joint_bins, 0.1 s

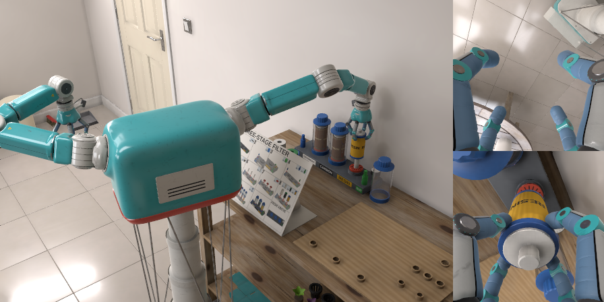R joints 71 125 -124 66 -45 62 -92, 72 -812 220, 1 0 -100, -87 -49 -1, 50, tips 0 -31 122, 31 0 122, 0 32 122, -32 0 122. L joints 76 79 -53 125 -73 98 -31, 355 294 347, 0 0 -100, -9 -100 0, 80, tips 0 46 123, 47 0 123, 0 -47 123, -46 0 123. Torso joints 581. Base. Camera -1408 338 1259, 80 -30 -52, -38 -92 -5

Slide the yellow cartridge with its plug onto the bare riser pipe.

128 128 129 129 127 127 128 70 128 128 128 129 128 128 128 128 128 128 128 128 128 128 128 128 128 128 128 161 128 128 128 128 128 128 128 128 128 128 128 128 128 128 128 128
